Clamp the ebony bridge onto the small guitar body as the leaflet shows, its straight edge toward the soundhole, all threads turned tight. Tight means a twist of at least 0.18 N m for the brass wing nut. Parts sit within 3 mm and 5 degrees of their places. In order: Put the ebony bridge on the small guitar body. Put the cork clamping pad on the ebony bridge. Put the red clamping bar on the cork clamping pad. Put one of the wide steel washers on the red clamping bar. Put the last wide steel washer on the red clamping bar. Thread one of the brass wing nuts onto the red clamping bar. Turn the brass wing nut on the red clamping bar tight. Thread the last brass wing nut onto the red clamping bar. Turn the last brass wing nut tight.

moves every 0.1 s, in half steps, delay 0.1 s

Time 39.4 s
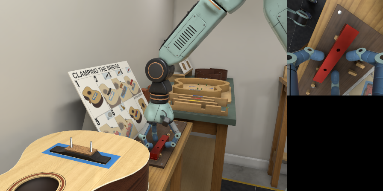C514 R513583421500600500406500535048t500468633i528516633m472516633e569460394

hold
hold
hold
Rt500505500i496497500m504497500
hold
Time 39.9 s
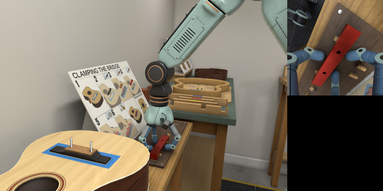C514 R513584421500600500406500535048t500468633i528516633m472516633e568461394

Ri496498500m505497500
Rt500506500i496498500m505497500
Rt500502500i496498500m505497500
Ri496498500m505497499
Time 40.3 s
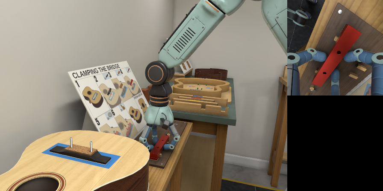C514 R513584421500600500406499535037t500473633i523513633m478513633e568461394

Ri496497500m500500499
Ri496497500
Ri496497500
Ri495497499
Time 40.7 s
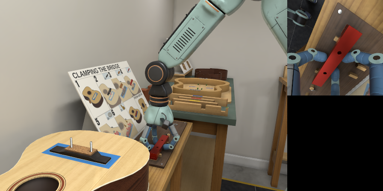C514 R513584421500600500406499535032t500473633i519511633m480512632e568461394

Ri495497499
Rt500503499i499498499m501499500
Rt500505497i497497497m504497498
Rt500506497m505497497
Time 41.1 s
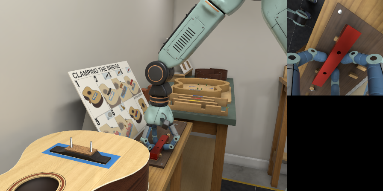C514 R513584421500600500406499535030t500473633i516510633m479512632e568461394

Ri496496497
Rm503497499
Rt500505498i497495498
Rm501497500
hold
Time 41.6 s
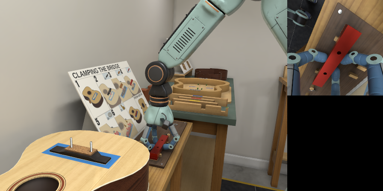C514 R513584421500600500406499535027t500475633i515510632m483511631e568461394

R500494500
R500484500
R500472500500496500500
R500462500499490498500
R498446497499478498500
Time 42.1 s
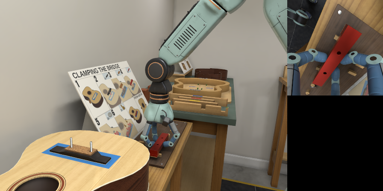C514 R513581421500600500406499534027t500475633i515510632m483511632e570460393

R494422495500462500500
R485408489500448500500i499495498
R476406480500442500500
R462416468500438500500
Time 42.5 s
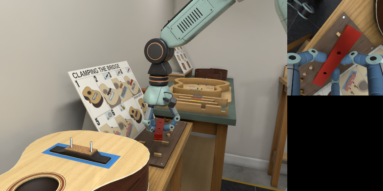C514 R511565420500600500400500508026t500475633i515510632m483511632e577455390

R448430456499436498500
R435452446499438498500
R426476440500444500500
R423492435498448501500
